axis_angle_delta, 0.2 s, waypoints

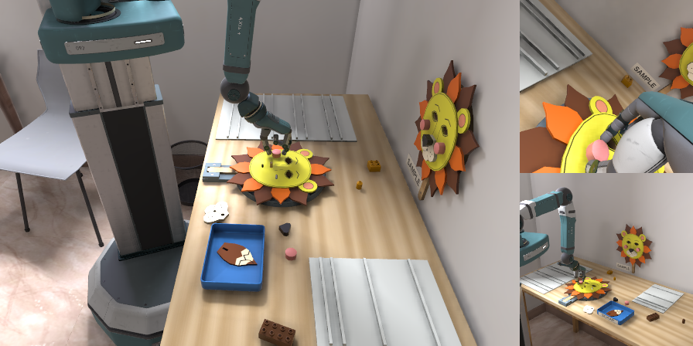R 193 421 55, 0 0 -100, 33 94 0, 16, tips 15 26 124, 15 69 125, 6 45 62. Base. Camera 1037 86 695, -74 25 -62, 32 95 0

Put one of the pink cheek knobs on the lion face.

position: 0.0 0.0 0.0; rotation: -0.22 -0.97 -0.08 0.1; gripper: 1.7; thumb: 0.0 0.0 0.0; index: 0.0 0.1 0.0; middle: 0.0 0.0 0.3
base: 0.0 0.0 0.0
